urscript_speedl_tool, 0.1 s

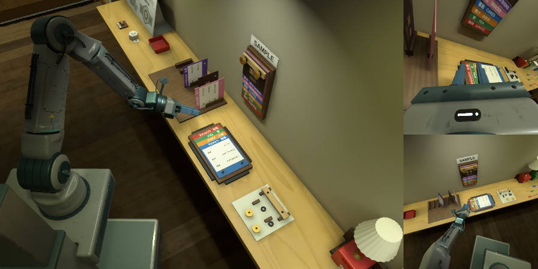R -37 895 804, 94 35 -1, 21 -59 -78, 26. Base. Camera 984, -1 79 61, 100 1 0

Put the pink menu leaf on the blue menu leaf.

speedl(in_tool([0.047, -0.034, -0.033, 0.29, 0.44, 0.49]), a=5)
rq_move(195)
set_base([0.000, 0.000, 0.00])
